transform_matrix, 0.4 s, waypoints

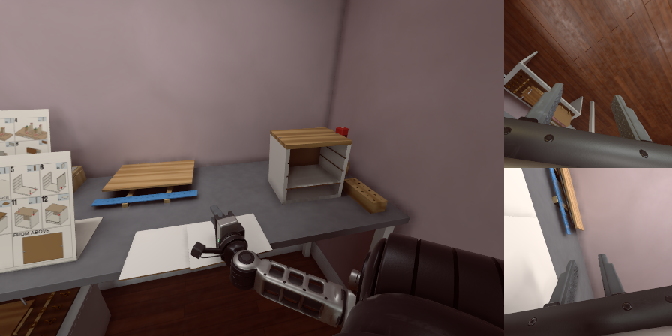R 497 -407 849, 90 -43 0, -1 -3 100, 30. L 556 533 957, 16 -1 -99, -1 100 -1, 70. Base. Head -52 25. Camera 97 -72 1243, 56 -71 -43, -79 -62 0
right matrix: 0.427 -0.009 0.904 0.497 0.904 -0.026 -0.427 -0.407 0.027 1.000 -0.002 0.849; gripper: 0.030
left matrix: -0.986 -0.009 0.164 0.556 -0.010 1.000 -0.007 0.533 -0.164 -0.009 -0.986 0.957; gripper: 0.070
base: 0.000 0.000 0.000
head: -0.905 0.443

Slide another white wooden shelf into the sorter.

right matrix: 0.551 -0.011 0.834 0.367 0.834 -0.027 -0.552 -0.353 0.029 1.000 -0.006 0.796
left matrix: -0.986 -0.009 0.165 0.556 -0.010 1.000 -0.007 0.533 -0.164 -0.008 -0.986 0.957
